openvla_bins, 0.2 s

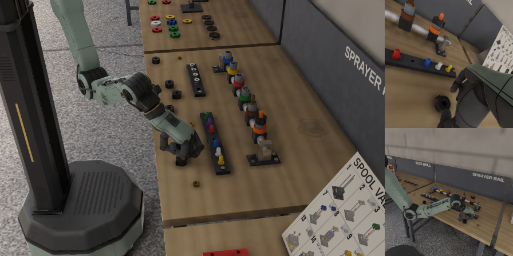R -36 86 1354, 1 81 58, 92 22 -33, 27, tips 21 24 128, 22 89 130, 8 52 89, -14 48 80. Base. Camera 1685, -1 -82 -58

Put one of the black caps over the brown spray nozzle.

127 129 128 128 128 128 61 128 128 128 128 128 128 128 128 128 128 128 128 128 128 128
